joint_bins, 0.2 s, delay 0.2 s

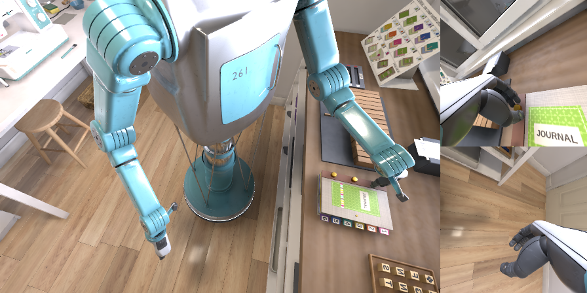R joints -22 18 7 79 2 -48 7, 144 -444 619, -51 -21 -84, 86 -24 -46, 40, tips 15 19 125, 21 74 125, 4 75 126. L joints 39 3 -27 57 -19 -87 91, 554 238 810, 0 -2 -100, -38 -93 1, 17, tips 15 -31 124, 24 -62 125, 7 -64 125. Torso joints 382. Base. Camera 396 -347 1464, -41 37 -84, 67 74 0

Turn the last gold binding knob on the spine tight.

128 128 128 127 128 128 128 108 128 128 128 128 128 128 128 128 128 129 128 128 127 128 128 128 47 128 128 128 128 128 128 128 128 128 128 128 128 128
